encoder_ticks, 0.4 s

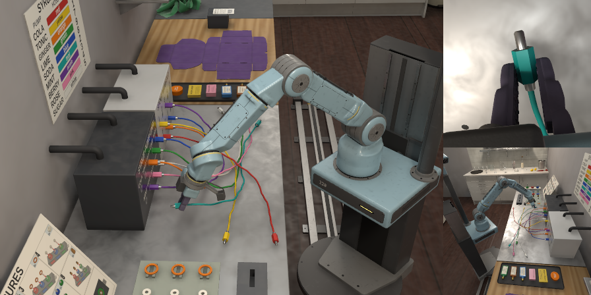R joints 12 44 -3 88 -21 30 23, 686 -188 77, 35 -24 -91, -56 -83 0, 16. Torso joints 516. Base. Camera 1356 788 1128, -53 -62 -58, -74 67 -3
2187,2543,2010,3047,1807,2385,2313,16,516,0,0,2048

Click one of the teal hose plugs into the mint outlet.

2177,2614,1954,2926,1817,2468,2369,0,516,0,0,2048
